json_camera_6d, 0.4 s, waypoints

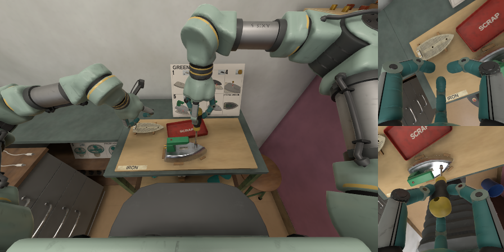R 30 -34 442, 0 67 74, 69 54 -48, 26, tips 0 -20 146, 17 10 145, -19 11 146. L -201 -42 524, 2 22 98, 100 -4 -2, 23, tips 0 20 133, 17 -10 133, -17 -10 133. Base. Camera 559, 0 -67 -75
{"right": {"position": [0.030, -0.034, 0.442], "rotation": [0.725, -0.512, 0.461, 0.689, 0.539, -0.485], "gripper": 0.026, "thumb": [0.000, -0.020, 0.146], "index": [0.017, 0.010, 0.145], "middle": [-0.019, 0.011, 0.146]}, "left": {"position": [-0.201, -0.042, 0.524], "rotation": [-0.033, -0.975, 0.221, 0.999, -0.037, -0.016], "gripper": 0.023, "thumb": [0.000, 0.020, 0.133], "index": [0.017, -0.010, 0.133], "middle": [-0.017, -0.010, 0.133]}, "base": [0.000, 0.000, 0.000]}

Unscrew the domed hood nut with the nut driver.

{"right": {"position": [0.030, -0.036, 0.440], "rotation": [0.727, -0.511, 0.459, 0.687, 0.541, -0.486], "gripper": 0.010, "thumb": [0.000, -0.004, 0.138], "index": [-0.002, 0.001, 0.135], "middle": [0.001, -0.004, 0.133]}, "left": {"position": [-0.201, -0.042, 0.524], "rotation": [-0.033, -0.975, 0.221, 0.999, -0.037, -0.016], "gripper": 0.023, "thumb": [0.000, 0.020, 0.133], "index": [0.017, -0.010, 0.133], "middle": [-0.017, -0.010, 0.133]}, "base": [0.000, 0.000, 0.000]}
